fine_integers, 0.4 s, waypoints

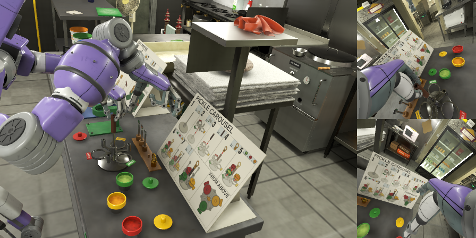R 541 -196 363, 0 0 -100, 100 0 0, 96, tips 15 -12 123, 23 106 124, 6 106 125, -10 40 66. L 433 46 204, 4 -5 -100, -91 42 -6, 12, tips 15 -33 124, 23 -60 125, 7 -60 125, -10 -43 55. Base. Camera 454 -907 748, 19 85 -49, 98 -16 11
54057,-19595,36336,-22189,-22214,55,9600,1504,-1229,12298,2323,10553,12429,611,10632,12533,-1000,4028,6612,43282,4637,20370,-16914,26359,-999,1169,1547,-3295,12400,2307,-5976,12525,658,-5953,12520,-1033,-4300,5526,0,0,0

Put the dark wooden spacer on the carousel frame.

54104,-19566,36315,-22221,-22217,-8,9600,1492,-1200,12307,2262,10564,12424,544,10632,12533,-1006,4020,6626,43298,4624,16135,-16905,26359,-1020,0,1613,-4205,12143,2221,-5474,12359,630,-5471,12321,-1029,-4207,5612,-7,-22,0
